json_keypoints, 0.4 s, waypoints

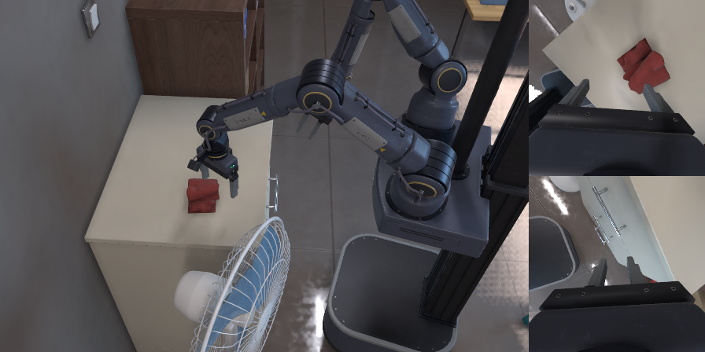R 432 -116 257, 32 28 -91, 94 -18 27, 36. L 585 251 325, 0 0 -100, 93 -36 0, 99. Base. Camera 171 1078 1323, 22 -65 -73, -95 -33 0
{"right": {"points": [393.5, -149.7, 365.9, 404.9, -110.8, 249.5, 458.1, -121.0, 264.9]}, "left": {"points": [585.0, 251.0, 444.7, 640.3, 229.3, 324.5, 528.8, 272.2, 324.8]}, "base": [0.0, 0.0, 0.000]}

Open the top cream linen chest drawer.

{"right": {"points": [395.5, -148.9, 280.5, 424.5, -87.0, 177.9, 472.2, -85.4, 207.8]}, "left": {"points": [625.6, 245.3, 442.4, 690.8, 249.0, 322.5, 561.0, 241.4, 322.2]}, "base": [-0.1, 0.1, 0.000]}
